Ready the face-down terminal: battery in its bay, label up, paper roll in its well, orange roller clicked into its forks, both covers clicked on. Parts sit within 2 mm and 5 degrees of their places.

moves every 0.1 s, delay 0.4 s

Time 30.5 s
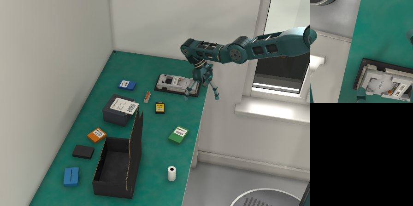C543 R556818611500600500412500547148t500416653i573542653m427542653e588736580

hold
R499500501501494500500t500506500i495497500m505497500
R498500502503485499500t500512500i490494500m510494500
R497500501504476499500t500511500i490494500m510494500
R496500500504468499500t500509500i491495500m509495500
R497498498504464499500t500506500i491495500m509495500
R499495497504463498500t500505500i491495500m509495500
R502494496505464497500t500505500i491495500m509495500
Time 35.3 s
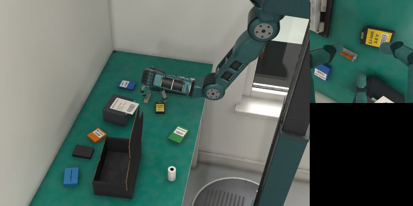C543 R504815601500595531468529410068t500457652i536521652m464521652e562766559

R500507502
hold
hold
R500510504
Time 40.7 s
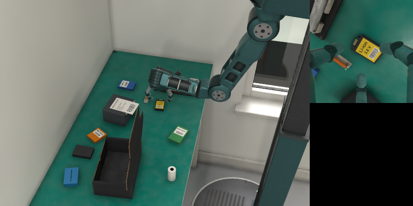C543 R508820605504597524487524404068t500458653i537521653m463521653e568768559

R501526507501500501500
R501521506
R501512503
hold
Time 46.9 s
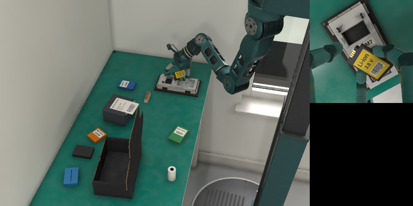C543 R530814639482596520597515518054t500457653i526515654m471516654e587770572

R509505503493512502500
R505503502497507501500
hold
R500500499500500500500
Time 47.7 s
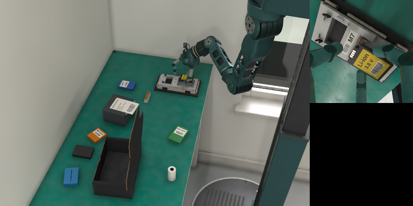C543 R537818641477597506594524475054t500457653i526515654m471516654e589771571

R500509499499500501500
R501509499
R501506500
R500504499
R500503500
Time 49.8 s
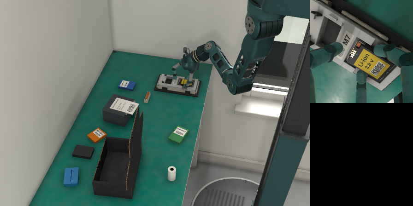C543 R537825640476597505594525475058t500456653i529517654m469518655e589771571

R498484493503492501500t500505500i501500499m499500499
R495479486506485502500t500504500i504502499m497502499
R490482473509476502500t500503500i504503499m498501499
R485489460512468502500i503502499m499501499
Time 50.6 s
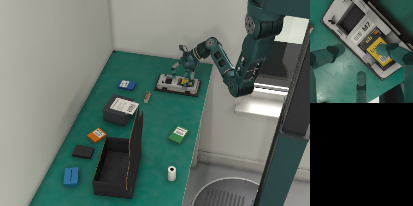C543 R533815629470595509595528513059t500462653i532519653m467519653e591772565

R484503449512464507500
R484503449512465508500
R485503449511465508500
R485502449511464509500
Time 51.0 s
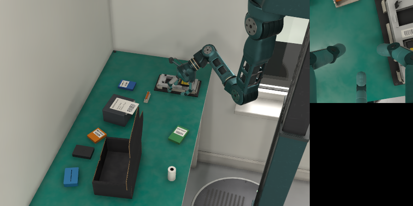C543 R525815607459591508572526565058t500462653i532519652m467519653e594773556

R487502450510464510500
R488502451510465511500
R489501450509465513500
R491501450508465514500
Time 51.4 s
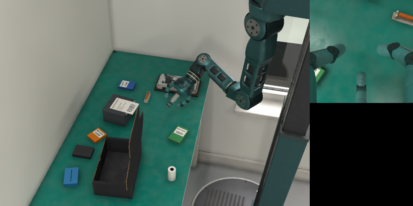C543 R518816584446584499525517595059t500462653i532519652m467519653e597773551

R494500450507466514500
R495500450507466515500
R499500450505466517500
R503501450503466518500
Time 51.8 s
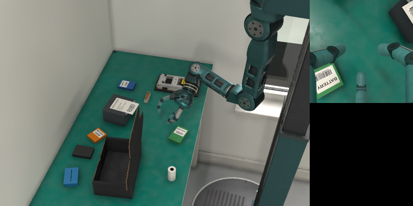C543 R514816562436574479471502596059t500462653i532519652m467519653e598773551

R509503448501467519500
R514506448499468519500
R518507452497472518500
R519506458496476517500
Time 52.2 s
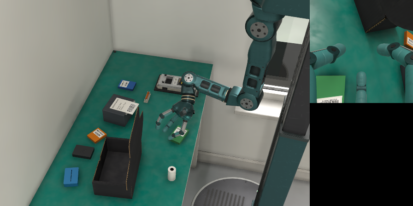C543 R513816539437561452430482569059t500462653i532519652m467519653e597773551

R518505466496480514500
R514504475496485511500
R507502487498492506500
R502500496
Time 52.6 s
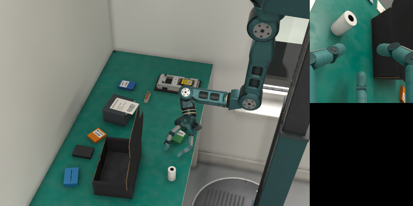C543 R521818517449542425415461536059t500462653i532519652m467519653e598773552

hold
R500500500500500500500
hold
R499501499
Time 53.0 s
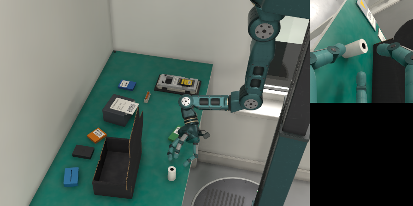C543 R525819509456535417415453525059t500462653i532519652m467519653e598773552

R496505493
R492509487
R490510483499500501500
R490510482
R492509485
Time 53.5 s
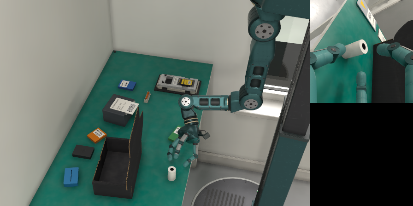C543 R524820508456535417415453525059t500462653i532519652m467519653e598773552

R494507489
R497504494
hold
hold
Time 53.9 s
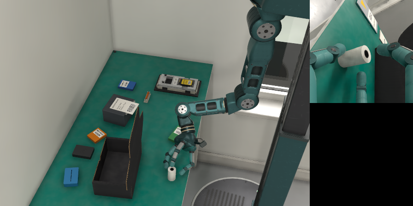C543 R520824501456534417416453526059t500462653i532519652m467519653e593773552

Rt500511499i511506500m509495499
Rt500512499m512493499
Rt500510500
Rt500504500
Rm503498500
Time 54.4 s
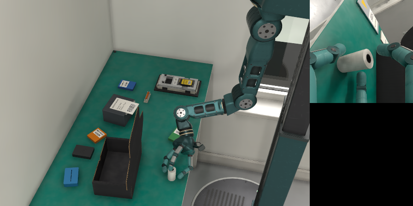C543 R520825499456534417416453526058t500463653i533519652m467519653e592773552

Rt500502500m505497500
Rt500503499m507496500
Rt500504499m508495499
Rt500505498m508495498
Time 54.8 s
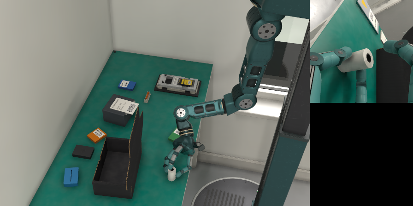C543 R520825499456534417416453526051t500474653i543525652m477513652e592773552

Rt500506498m508495496
Rt500507497m507496495
hold
R500498502501500500500
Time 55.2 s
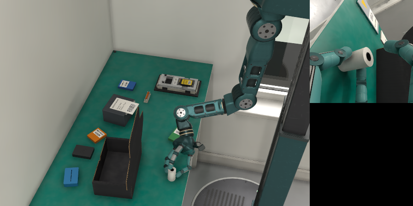C543 R520825499456534417416453526050t500473653i543525652m480512654e592773552

R497489509503501501500
R494480520507501503500
R491480536512502505500
R488484550517504506500
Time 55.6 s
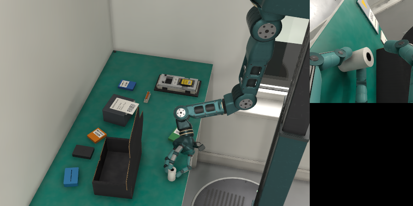C543 R520825499456534417416453526049t500474652i543525652m479512653e592773552

R486487557519506506500
R486489559520507506500
R487490559522506506500
R489492560523506506500
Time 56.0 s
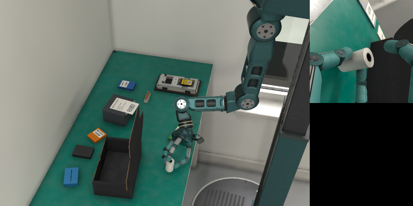C543 R517819508453540422418447522049t500474652i543525652m479512652e595773552

R491495561523506505500
R494498561523505503500
R497501561524504500500
R500504561525503497500
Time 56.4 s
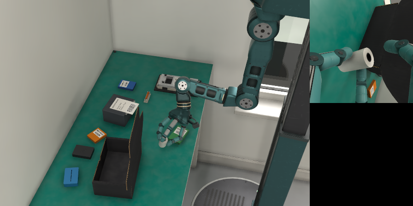C543 R510814538441558444426433508049t500474652i543525652m479512652e594773553

R502505561525502494500
R504504562524501491500
R506503562524501488500
R508502561523501486500
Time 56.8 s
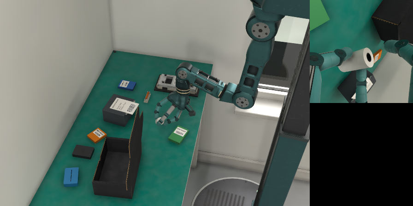C543 R508813562436569467429430492049t500474652i543525652m479512652e592773554

R509500560522502483500
R510498560521503480500
R510498561518504477500
R510499560515506476500
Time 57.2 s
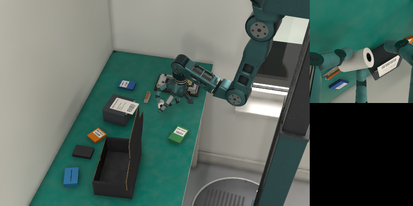C543 R510816589445583495421446471049t500474652i543525652m479512652e585772558

R506502553510507477500
R502506544505508480500
R500507533502507486500
R500507523500505491500
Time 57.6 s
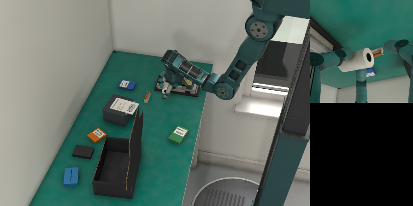C543 R516815620475593526408486464049t500474652i543525652m479512652e569767568

R500507515499504494500
R500505509499503496500
R500502504
hold
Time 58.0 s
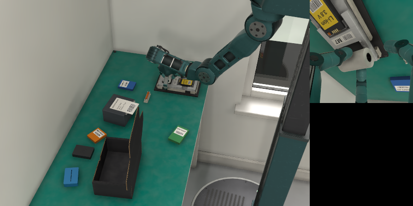C543 R518818637502594533404512473049t500474652i543525652m479512652e554757579

hold
R501504500501499500500
R501508501502499500500
R501508500
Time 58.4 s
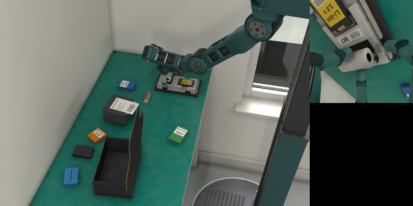C543 R518820641508594532404516477049t500474652i543525652m479512652e549752583

R500505500
R499504500
R500504500
R500505500
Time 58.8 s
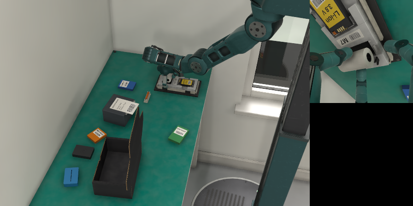C543 R518822641508594533404517476049t500474652i543525652m479512652e549753583

R500505500
R500503500
hold
hold
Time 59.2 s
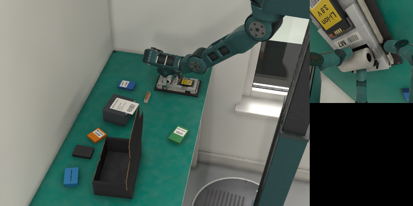C543 R518824641508594533404517476049t500474652i543525652m479512652e549752583

R500501500t500500501m501500500
Rt500500501
Rt500500499m499500500
R500500500t500500499i501501500m499501500
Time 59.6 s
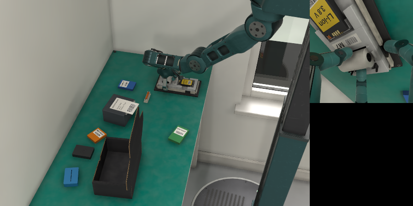C543 R518825641508594533404517476049t500474652i543525652m479512652e548751583

Rt500499499i502501500m498501500
R500498500t500498500i503502500m498501500
R500495500t500493500i506503500m493504500
R500491500t500484500i510506500m484509500
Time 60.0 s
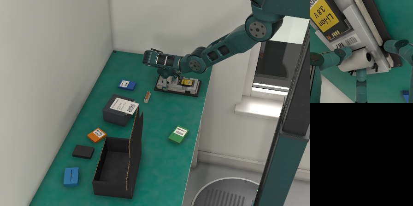C543 R518825641508594534404516476051t500473653i543525652m478513652e548751583

R499482499499499500500t500480500i513507500m481511500
R495475496499497500500t500482500i512507500m483510500
R482477486496489503500i507504500
R469483475493482507500i502501500
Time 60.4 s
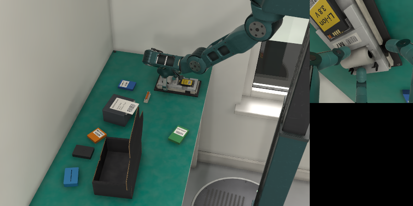C543 R518825641508594533404517476058t500470652i546527652m475514653e549752583

R464490468492477510500i498499500
R463496466492475512500i497498500
R467501469493477513500i496498500
R472506475494480512500i496498500
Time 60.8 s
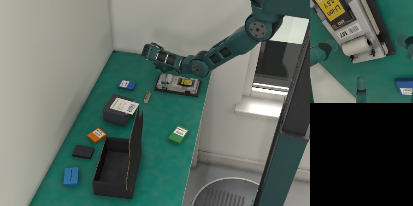C543 R514816638503595531406514468098t500448653i560535653m456526653e551755580

R479512484495485510500i496498500
R486515493497491507500i496498500
R493511498499496504500i496498500
Ri496498500
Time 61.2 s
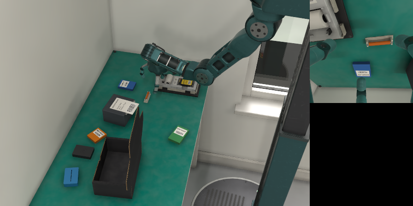C543 R497814622476596515425492434098t500446653i557533653m454527653e556761572

Ri496497500
R501500500i496497500
Ri496498500
hold
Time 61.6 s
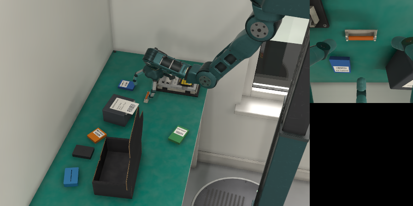C543 R491818619467594508435483426095t500446653i553530653m454527653e557761572

R498506501
R494518503
R492524503500501500500
R492523503
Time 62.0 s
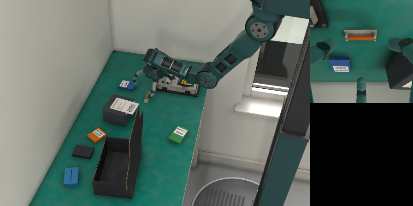C543 R491818619467594508435483426091t500446653i548527652m454527653e558762571

R494515502
R498506500
hold
hold
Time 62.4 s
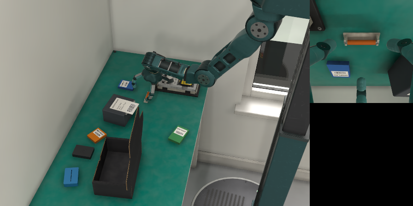C543 R489825620467594508434483427091t500446653i547527652m454527653e555760573

hold
Rt500511500i488493500
hold
hold
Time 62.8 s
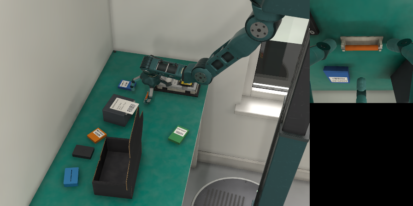C543 R487829620467594508434483427091t500446653i547527652m454527653e553758574

Rt500504500i495497500
R500500500t500506499i493496499
Rt500508499i490494499
Rt500510498i488493498
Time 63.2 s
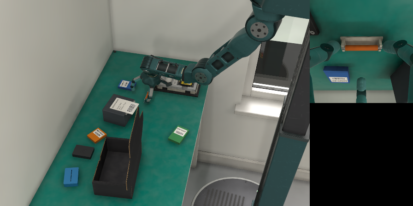C543 R488829620467594508434483427079t500454653i539523653m454527653e553758574

Rt500511498i486492497
Rt500512498i484491496
Rt500513497i483490495
hold
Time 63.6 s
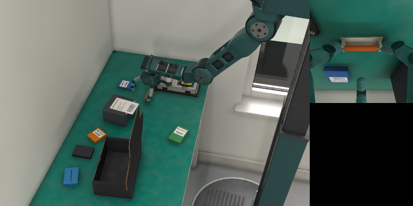C543 R488829620467594508434483427077t500456653i538522653m454527653e553758574

hold
R501486503499500499500
R504471508499500497500
R513468523500500497500
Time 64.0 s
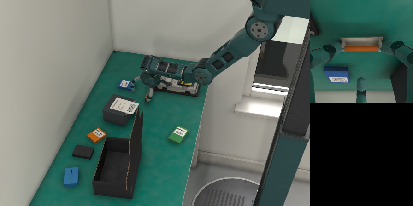C543 R488829620467594508434483427076t500456653i537522653m454527653e553758574

R523473536500499497500t500490502i511506503
R530481541
R521491526500500498500
R508499508
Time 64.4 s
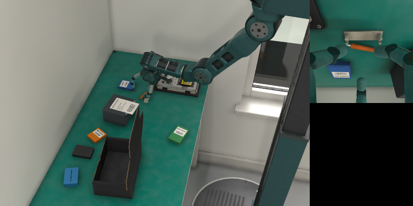C543 R489821623469595507434484427057t500468650i523513649m454527653e554758576

R499500500
hold
hold
hold
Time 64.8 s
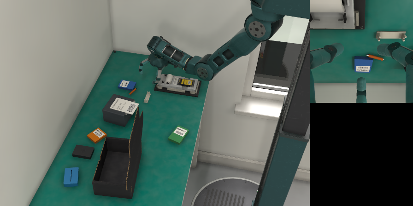C543 R499814636472596507434486427073t500458652i534520652m454527653e557758580

hold
Rt500496501i503502501m497501500
Rt500485504i514508503m490506502
Rt500474503i527515502m481511501
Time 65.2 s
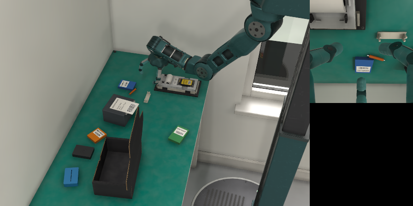C543 R498814636472596507434486427074t500458652i535520652m454527653e556758580

Rt500469499i532518499m478513499
Rt500474497i524514497m483510498
hold
Rt500493498
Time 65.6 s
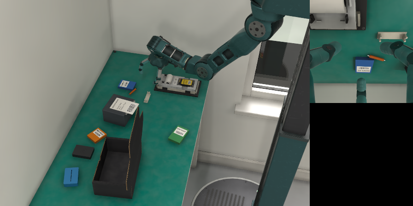C543 R498814636472596507434486427093t500447655i544525655m447530654e556758580

Rt500498499
hold
R500498499500502501500t500509500i497498500m504498500
R502494498500510504500t500514500i492495500m509495500
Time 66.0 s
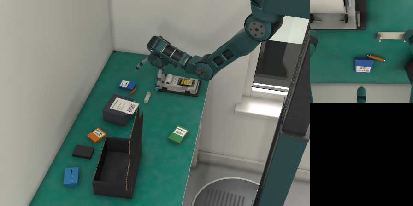C543 R498814636472596507434486427148t500417653i572542653m427542652e556758580

R503489495500519508500t500512500i490494500m510494500
R504486492499527512500t500507500i491495500m510494500
R506485491499531514500t500505500i491495500m510494500
R507486491499532515500t500504500i491495500m510494500
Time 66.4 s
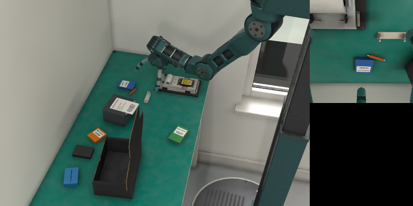C543 R498814636471595508431485429144t500421653i570541653m429541653e557758580

R507488491499533516500t500505500i491495500m510494500
R508493493498532517500t500506500i491495500m510494500
R510499494497532518500t500507500i491495500m510494500
R512503495496532518500t500508500i490495500m510494500
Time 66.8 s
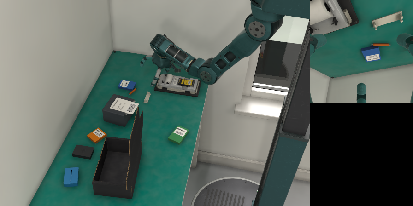C543 R500807633460589522412470462117t500433653i558533653m443533653e562762576

R514504496494532518500t500508500i490494500m510494497
R515505497492532517500t500508500i490494495m510494492
R515505497491532515500t500508500i490494490m510494488
R515505496491532514500t500510499i490494485m510494487
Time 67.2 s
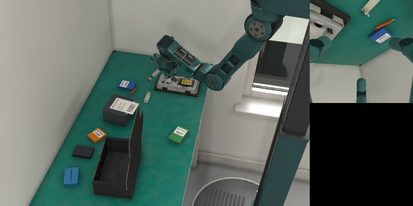C543 R504805630454578541416446507094t500440653i547527653m455526653e570767570

R516504495490533513500t500512493i490494489m510495492
R516503495489533512500t500512489i491495494m509495496
R516503495489533511500t500512486i491495498m508495499
R517503496489534511500t500511490i494497499m505497499
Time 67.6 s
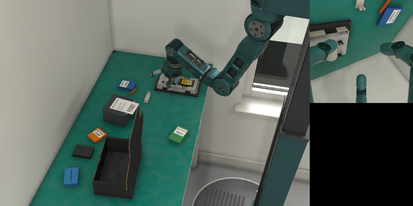C543 R511807629459573554446432550065t500451653i533519646m469518643e576769567

R517503496489534511500t500508495i495497499m505497499
R516502495489533511500t500506499i495497500m503498500
R517502495489533511500t500505500
R517502495489534511500t500505500i498499500
